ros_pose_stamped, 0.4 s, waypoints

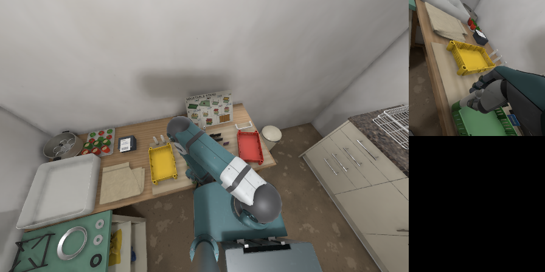R 283 236 125, 0 0 -100, 72 69 0, 14, tips 15 31 125, 25 59 126, 6 61 125. Base. Head -4 58. Camera 9 169 1080, 53 -3 -84, -6 -100 0
pose: {position: {x: 0.2830, y: 0.2358, z: 0.1248}, orientation: {x: -0.392, y: -0.920, z: 0.001, w: 0.000}}
gripper: {position: 0.0137}
thumb: {thumb_x: 0.0148, thumb_y: 0.0311, thumb_z: 0.1245}
index: {index_x: 0.0248, index_y: 0.0587, index_z: 0.1258}
middle: {middle_x: 0.0057, middle_y: 0.0608, middle_z: 0.1252}
base: {forward: 0.0000, left: 0.0000, turn_left: 0.000}
head: {pan: -0.064, tilt: 1.006}

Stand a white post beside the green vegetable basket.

pose: {position: {x: 0.2830, y: 0.2360, z: 0.1187}, orientation: {x: -0.391, y: -0.920, z: 0.000, w: 0.001}}
gripper: {position: 0.0004}
thumb: {thumb_x: 0.0167, thumb_y: 0.0458, thumb_z: 0.1204}
index: {index_x: 0.0229, index_y: 0.0506, index_z: 0.1230}
middle: {middle_x: 0.0062, middle_y: 0.0551, middle_z: 0.1231}
base: {forward: 0.0001, left: 0.0000, turn_left: 0.000}
